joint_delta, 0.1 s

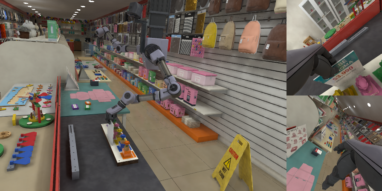R joints 78 47 50 158 94 -152, 540 -746 609, -6 -20 -98, 15 -97 19, 96, tips 15 -12 123, 26 105 124, 5 106 125, -16 106 122, -40 102 103. L joints -36 42 116 3 -42 48, 344 442 168, 8 3 -100, -97 -23 -9, 0, tips 15 -38 123, 21 -51 125, 5 -51 125, -12 -43 55, -28 -40 51. Torso joints 628. Base. Camera 309 1682 745, -14 -95 -28, -99 12 8

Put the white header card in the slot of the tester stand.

R499500501501501500500t500500500 L504491492502505490501t504470484i498521489m500512493r500500500l500500500 B500500500
